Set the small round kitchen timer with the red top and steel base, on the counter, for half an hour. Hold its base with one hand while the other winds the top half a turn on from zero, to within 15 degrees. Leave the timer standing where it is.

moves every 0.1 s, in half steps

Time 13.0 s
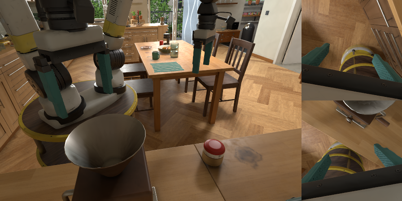C530 R463548330500600500443500418110e395464384 L550562419500600500443500418110e478468463

R498498502500500500470 L498498502500500500476
R505502507500498500500 L497506492498502496500
R517506514500494500500 L497518475493502491500
R529512524502492502500 L497530457489504487500
R541516531504488502500 L497538441484508480500
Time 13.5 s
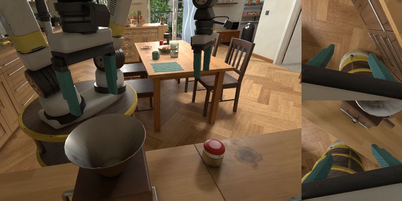C530 R467550333499600501446500416097e397464383 L550565413506600496441500419086e477468463

R550520536504484502500 L496546431481510476500
R556522537502484502500 L494548427479512475500
R560524537502484500500 L494546427479514475500
R560524535504484500500 L496544429479514475500
R561524533504482500500 L494542431477514475500
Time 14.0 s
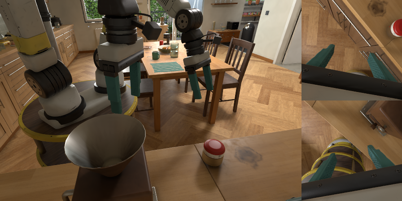C530 R484557343496600504461502408080e408465378 L549580392527593474431500427086e476468460

R563526527502482500500 L493540435474516477500
R565526526502484500500 L493536439474516477500
R566526522502484500500 L493532443474516477500
R566528518500484500500 L490530447476518479500
R567528514500484498500 L492528451476518481500
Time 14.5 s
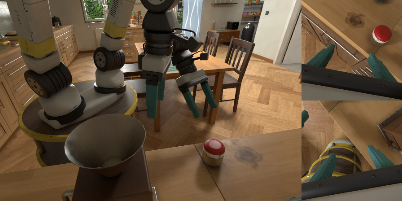C530 R503565349494600504476503403080e425470372 L547589376538577450421500439086e482470455

R565530510500486498500 L491526455474518483500
R566530508500486498500 L491522457472518483500
R566532504500486496500 L490518461472518483500
R567532498498488496500 L486516464474518485500
R565532493498488496500 L486514468474518485500
